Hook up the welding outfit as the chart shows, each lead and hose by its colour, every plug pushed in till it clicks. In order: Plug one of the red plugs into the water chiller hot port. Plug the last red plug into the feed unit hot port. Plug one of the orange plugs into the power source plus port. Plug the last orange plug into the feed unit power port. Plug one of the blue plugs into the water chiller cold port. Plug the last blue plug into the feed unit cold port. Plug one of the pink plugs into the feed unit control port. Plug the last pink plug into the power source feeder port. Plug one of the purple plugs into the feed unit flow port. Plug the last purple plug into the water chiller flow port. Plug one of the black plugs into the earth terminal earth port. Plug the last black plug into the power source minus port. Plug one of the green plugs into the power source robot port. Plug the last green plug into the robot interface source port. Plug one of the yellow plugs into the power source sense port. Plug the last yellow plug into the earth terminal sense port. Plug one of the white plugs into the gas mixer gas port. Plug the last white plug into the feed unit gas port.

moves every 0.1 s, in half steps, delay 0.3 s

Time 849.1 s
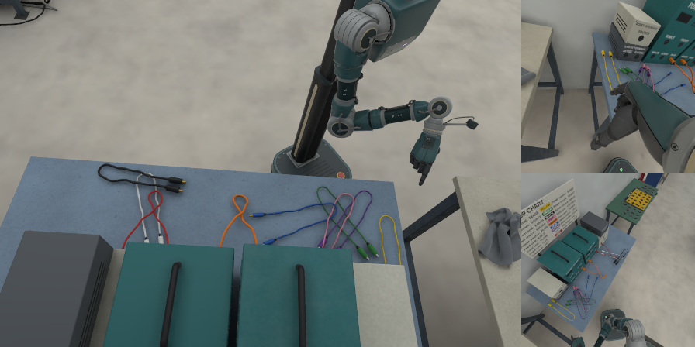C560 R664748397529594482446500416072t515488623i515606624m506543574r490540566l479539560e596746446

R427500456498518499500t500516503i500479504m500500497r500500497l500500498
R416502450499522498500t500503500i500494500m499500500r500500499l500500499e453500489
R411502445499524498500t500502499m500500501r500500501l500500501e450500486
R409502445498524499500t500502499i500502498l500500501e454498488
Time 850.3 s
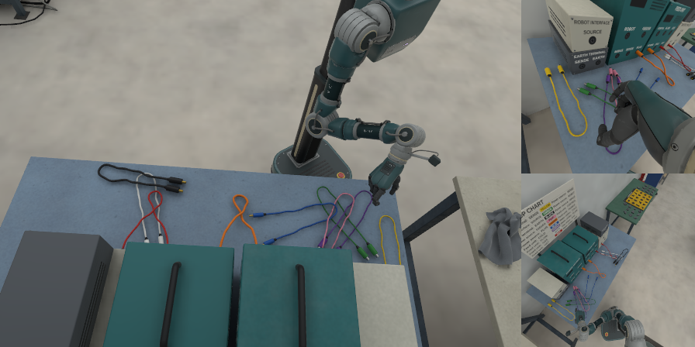C560 R617749366521593469416501445028t516517615i516577618m506543573r490540565l478539559e576746444

R411500462498528499500t501506497i501492498e475492485
R409500476498532501500t500503499e479494494
R411502491496534501500i500496500e482498504
R413502499496536499500e501504513
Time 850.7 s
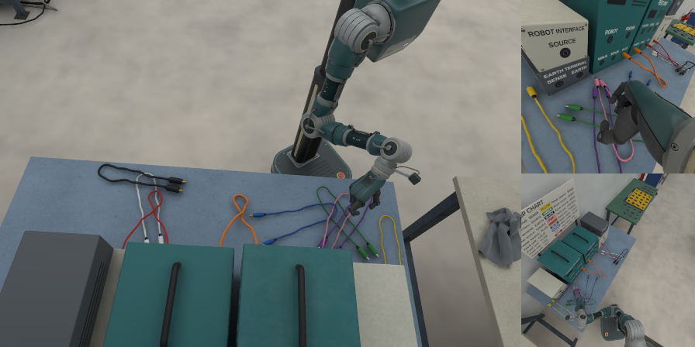C560 R600749356516592465408501460022t517521607i517573608m506543574r490540566l479539560e572745441

R412502503496538499500t500503500e528510518
R412502503498538501500t500501499i500497499e540510515
R412504503498538501500t500504499i501494498m500500498r500501498l501500498
R412502503498538501500t500501500i500501500m499500500r500501500l501500500
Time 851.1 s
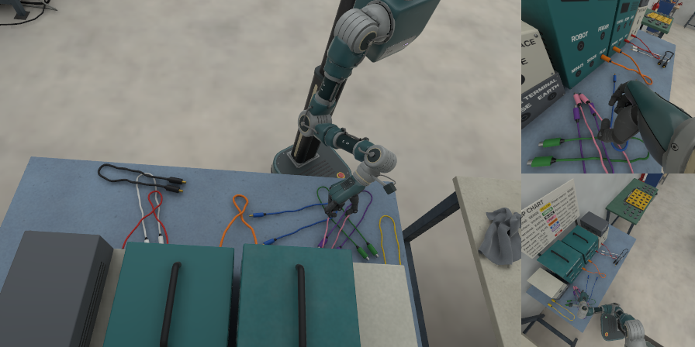C560 R578750353506591460401501488017t517524607i517567608m506543574r490540566l478539560e571745443

R415502508498540501500t501501501i500502501m500500501r500500501
R420502514498540501500l500500501
R428504522498538501500
R433502527498538501500
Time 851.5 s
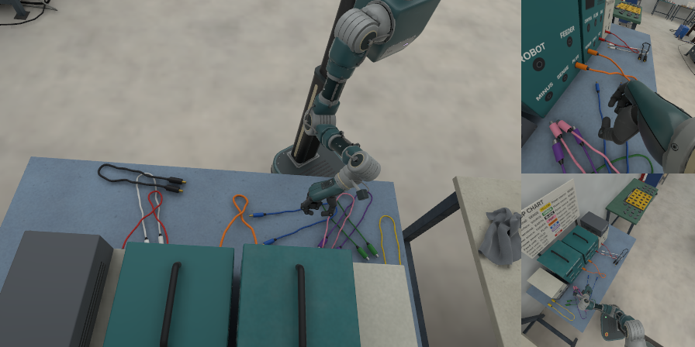C560 R561751353495591459401500512013t517527606i518565607m506543573r490541565l479539559e574745443

R435502532498538501500e490498497
R437502533498538501500e505498495
R437502533497538503500e521500491
R440504531498538501500
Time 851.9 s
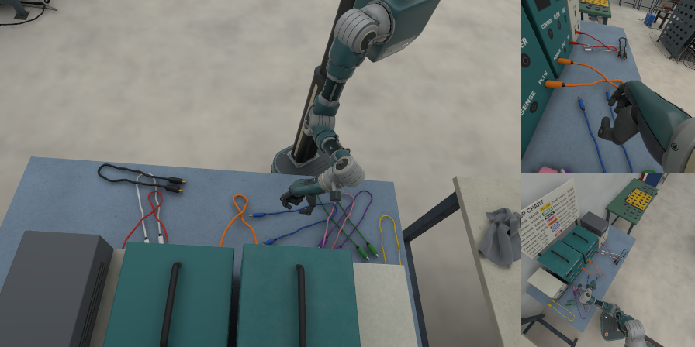C560 R545752358484590460408501539014t518527607i518567608m506543574r490540566l479539560e574745442

R444504531499538502500
R452502526499538502500
R473502517497538503500
R495502511497538503500e526490464
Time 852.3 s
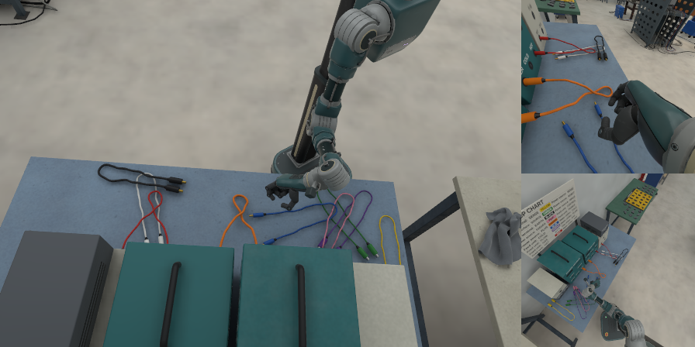C560 R531753364472589465422501563014t518527607i518567608m506543574r490540566l479539560e576745440

R516502502499538502500e552484452
R526502497499538502500e568478446
R530502496499538502500e573472445
R530504498499538502500e566468445
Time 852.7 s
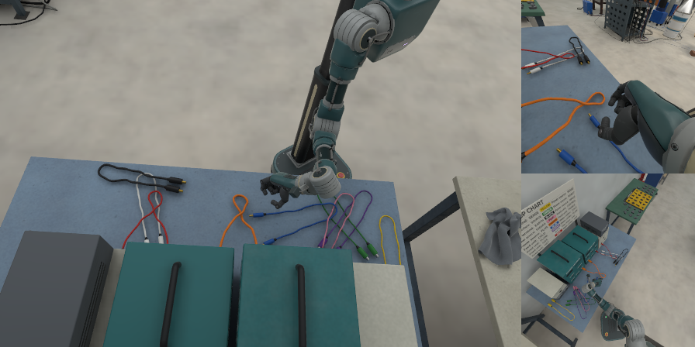C560 R527754368461588474445500584014t518527607i518567608m506543574r490540566l479539560e581742432

R528504497499536502500e560464448
R524508496499534504500e549462449
R512522495499530502500e534466457
R497538495499522502500e518472465
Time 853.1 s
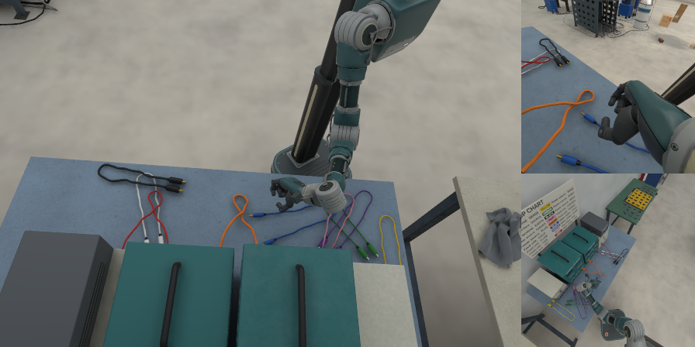C560 R533755367454588486470500595014t518527607i518567608m506543574r490540566l479539560e596736421

R482548497499512502500e510478472
R476550498e499486481
R484532500e492494490
R493510502498500499500
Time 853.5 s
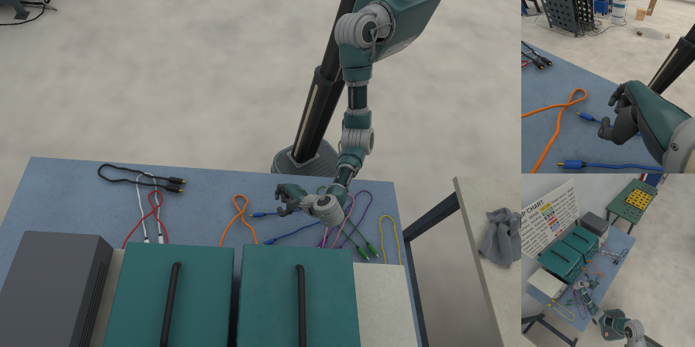C560 R533762365450587493486500599014t518527607i518567608m506543574r490540566l479539560e601730414

hold
hold
R495510503
R487522503
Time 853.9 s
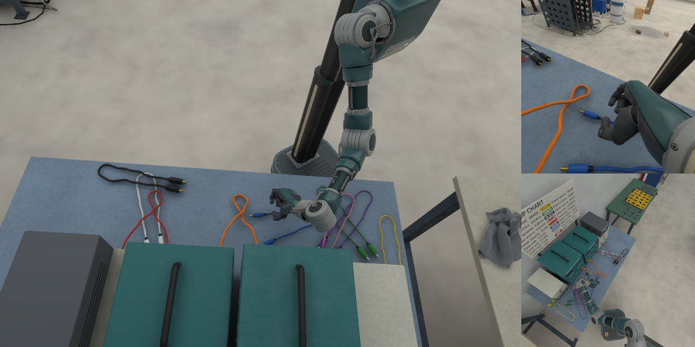C560 R530766365451587493487500599014t518527607i518567608m506543574r490540566l479539560e601729413

R479530503
R477534502
R479538503
R481536501501500498500
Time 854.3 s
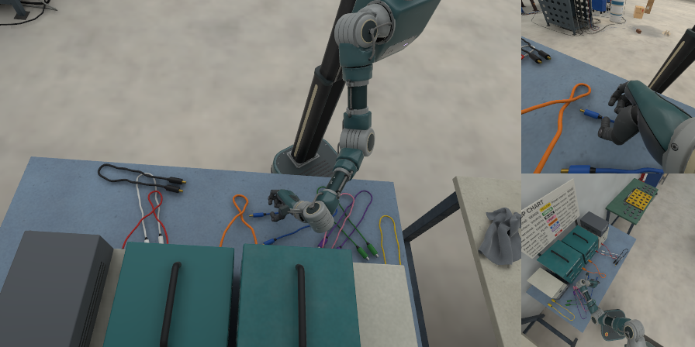C560 R528770365451587493487500599014t518527607i518567608m506543574r490540566l479539560e599730413

R483528502
R485522502
R489516501
R494512500
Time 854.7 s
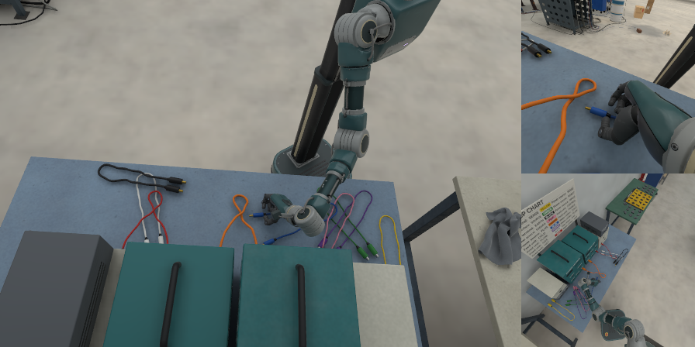C560 R524777365451587494487500599014t518527607i518567608m506543574r490540566l479539560e595730412

R498506501
hold
hold
Rt500505500i500495500
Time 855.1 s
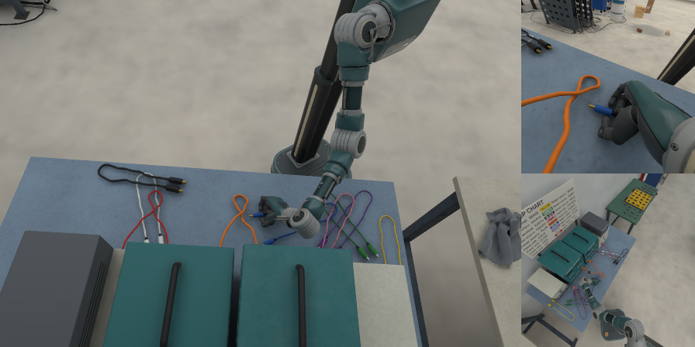C560 R522781365451587494487500599014t518527607i518567608m506543574r490540566l479539560e592730412

hold
Ri501495500
Rt500502500i501495500
Rt500502500i501495500
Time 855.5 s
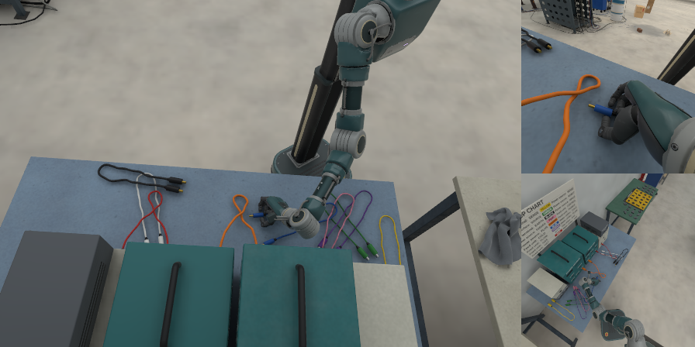C560 R522781365451587493487500599010t518529607i518564608m506543574r490540566l479539560e592730412

Rt500502500i500495500
Rt500503498i500496498m500500499
Rt501511494i502489493m500500497r500500497l500500498
Rt502518489i504483488
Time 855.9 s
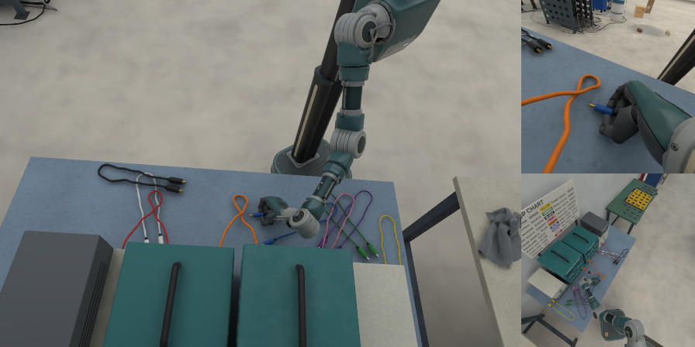C560 R522781365451587493487500599004t518532607i518559609m506543574r490540566l479539560e592730412

Rt502519489i504482488m500500497r500500497l501500497
Rm500500497r500500497
Ri504482489m500500497r500500497l501501497
Rm500500497r500500497
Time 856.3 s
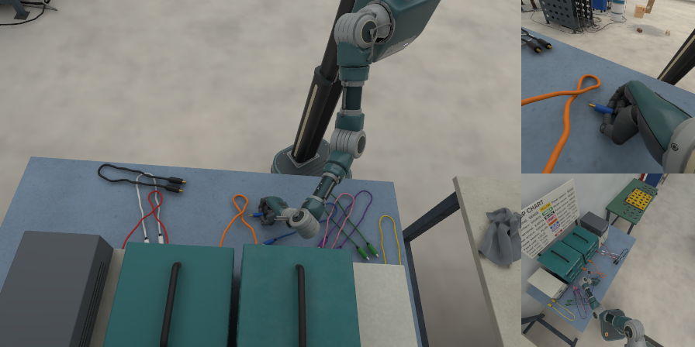C560 R522781365451587493487500599001t518534605i519557607m507543571r490540563l479539557e592730412

Rm500500497r500500497l500500498
Rm500500497l500500498
R501492504m500500497r500501497l500500498
R501482504
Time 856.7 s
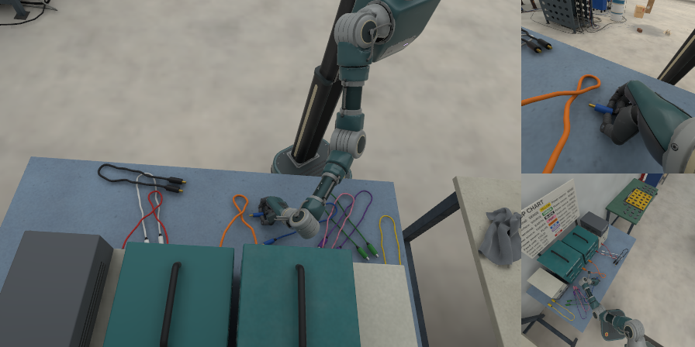C560 R522781365451587493487500599001t518534606i518557608m507544567r490540560l479540554e592730412

R501464502m500501498l500501499
R499444502r499501499l500501499
R499426502499498502500
R499412502498494506500
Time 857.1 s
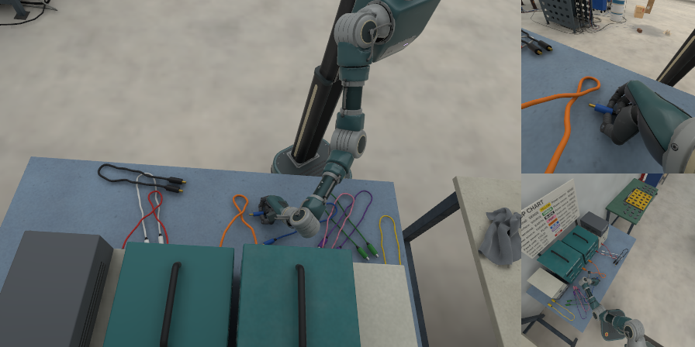C560 R522777365451587493487500599001t518534606i518557608m507544564r491541557l479540552e593730412

R501408498497488512500m500501499r500502499l500501499
R499410496497482518500
R497412495496476524500
R495414495493474525500
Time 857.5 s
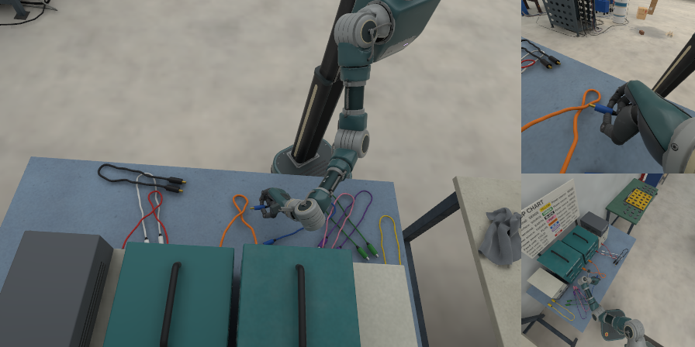C560 R521763364449586491483501599002t518534606i518557608m507545563r490542556l478541551e595730412

R499416496491472525500
R506416493491472525500
R519416493489472524500
R536416491487470524500
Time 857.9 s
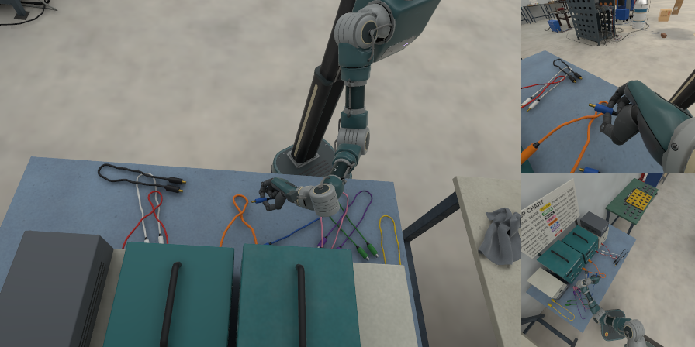C560 R520742362438575476464500593002t518534606i518557608m507546563r490543556l478542551e598733418

R550414491488470522500
R558414491486470521500
R561414489484470521500
R559416489485470519500e495512519
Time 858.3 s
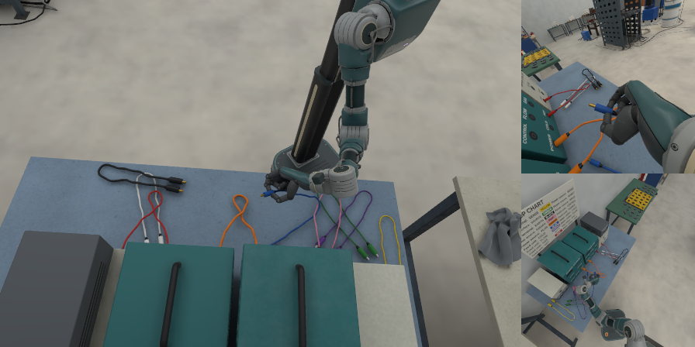C560 R527723359435562456445500583002t518534606i518557608m507546563r490543556l478542551e602736424

R559416489483470518500e468514512
R557416488483470516500e449514503
R553414487481470516500e452506493
R547412486480470513500e446500484
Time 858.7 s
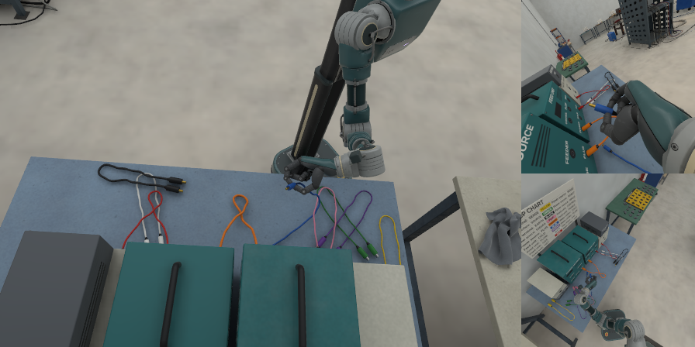C560 R540705355439547436428500569002t518534606i518557608m507546563r490543556l478542551e601739428

R540412482480470513500e447494475
R532410480480468513500e453488469
R529410479478468511500e468484466
R527410478477470510500e481480464
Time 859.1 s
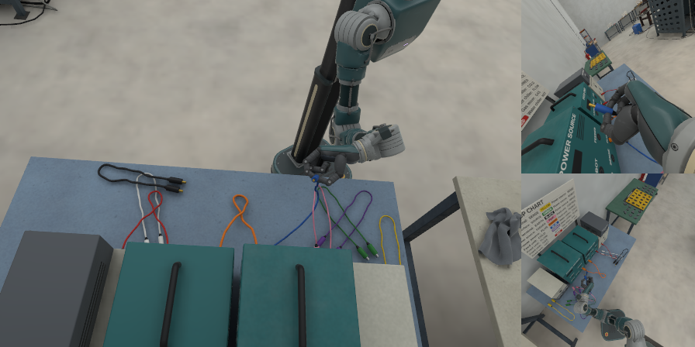C560 R551686350451531419414500552002t517535606i518557608m507546563r490543556l478542551e591739425

R527408478477470508500e487478463
R527408478477470508500e488474461
R524408480478468506500e488472461
R521406483476468504500e489468458
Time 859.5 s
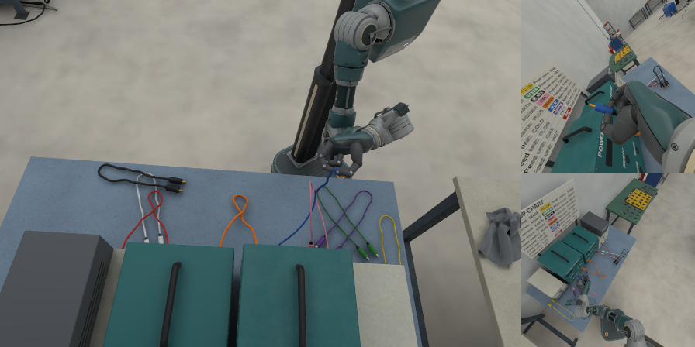C560 R557667344469514406405500531002t517535605i518557608m507546563r490543556l478542551e586734417

R518402488476468504500e487464455
R514400493477468502500e486458453
R510398501477468500500e486452451
R508396502477468500500e486446451
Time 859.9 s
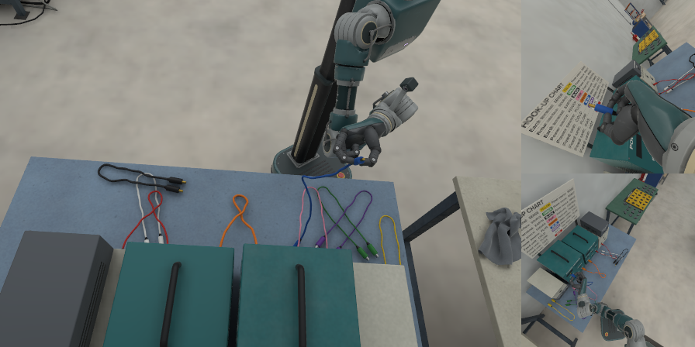C560 R563646339491497400400500509002t517535605i518557608m507546563r490543556l478542551e584727408

R506404502480472499500e487446455
R505418503484476500500
R505442503490482499500
R503472505
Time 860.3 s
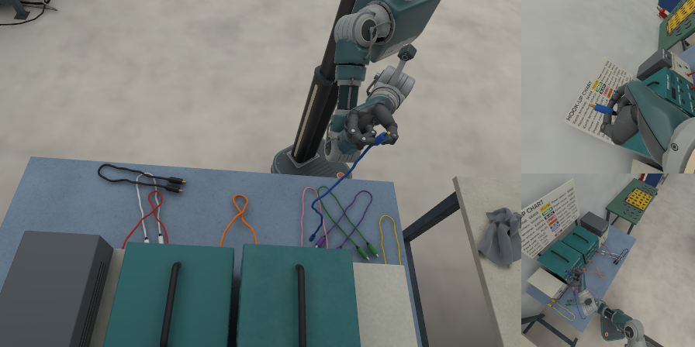C560 R565625338513482403401500487002t517535605i518557608m507546563r490543556l478542551e582716397

R501494504498498499500
R501500504
hold
hold
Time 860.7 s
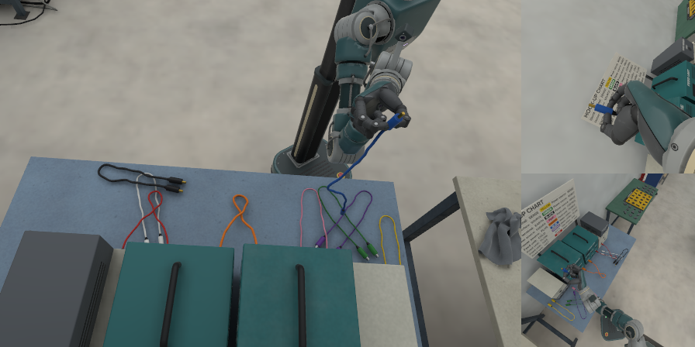C560 R566617338521477405402500479002t517535605i518557608m507546563r490543556l478542551e581711394

hold
hold
hold
hold
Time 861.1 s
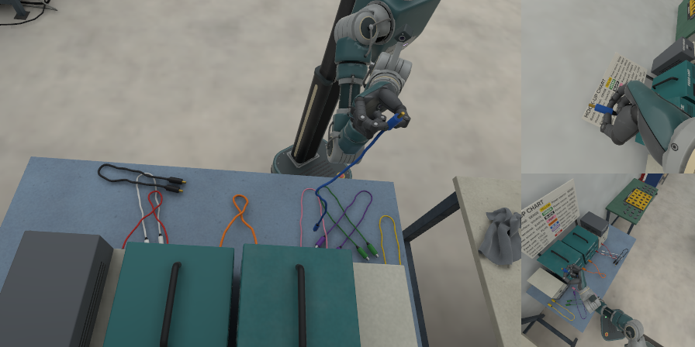C560 R566617338521477405402500479002t517535605i518557608m507546563r490543556l478542551e581711394

hold
hold
hold
hold
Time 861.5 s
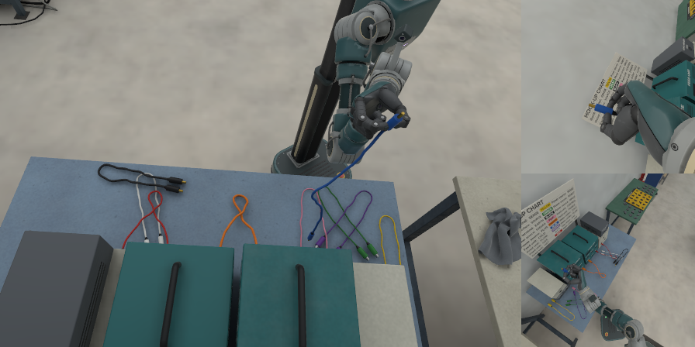C560 R566617338521477405402500479002t517535605i518557608m507546563r490543556l478542551e581711394

hold
hold
hold
hold
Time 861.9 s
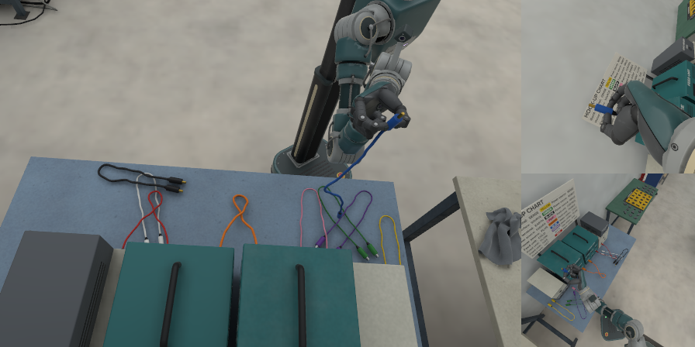C560 R566617338521477405402500479002t517535605i518557608m507546563r490543556l478542551e581712394

hold
hold
hold
hold
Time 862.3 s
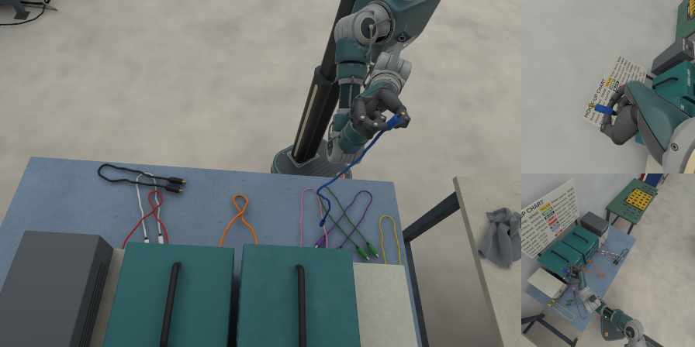C560 R566617338521477405402500479002t517535605i518557608m507546563r490543556l478542551e581711394

hold
hold
hold
hold
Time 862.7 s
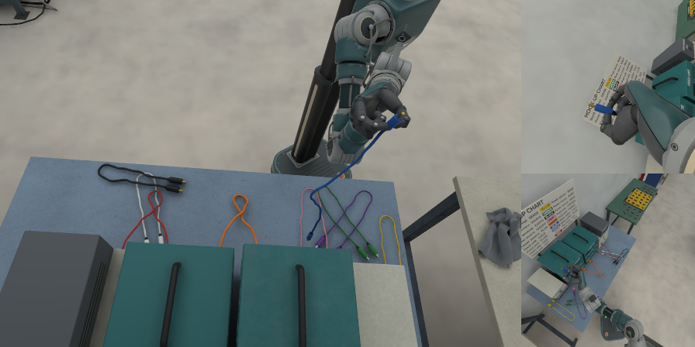C560 R566617338521477405402500479002t517535605i518557608m507546563r490543556l478542551e581711394

B500499500
B499496498
B497490494
B494482490
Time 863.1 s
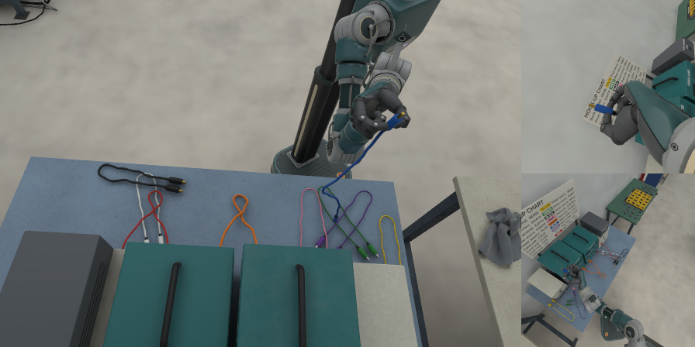C560 R566617338521477405402500479002t517535605i518557608m507546563r490543556l478542551e581711394

B491474485
B489467481
B487462478
B486458476
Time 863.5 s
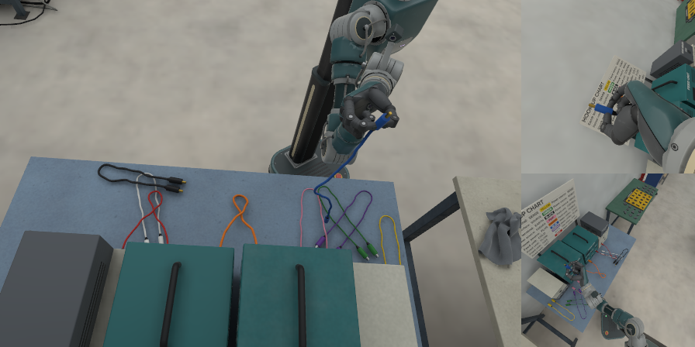C560 R555617338518477404402500481002t517535605i518557608m507546563r490543556l478542551e571712393

B484454474
B483452473
B483451472
R501498506 B484451472
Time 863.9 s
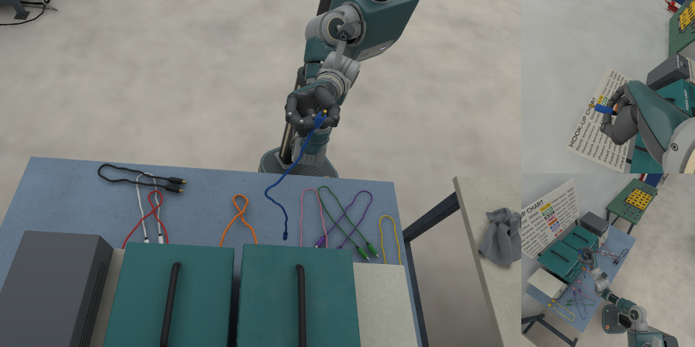C560 R526617338511477403401500488002t517535605i518557608m507546563r490543556l478542551e546712392

B484453472
B485456474
B486460477
B488464480
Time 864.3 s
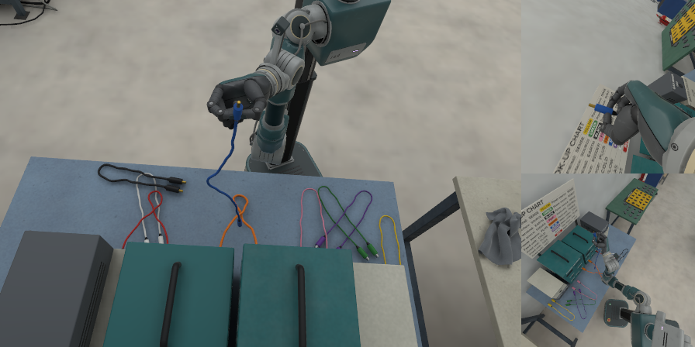C560 R491617341503477403400500496002t517535605i518557608m507546563r490543556l478542551e516712393

B490470483
B493477487
B495485492
B497493496
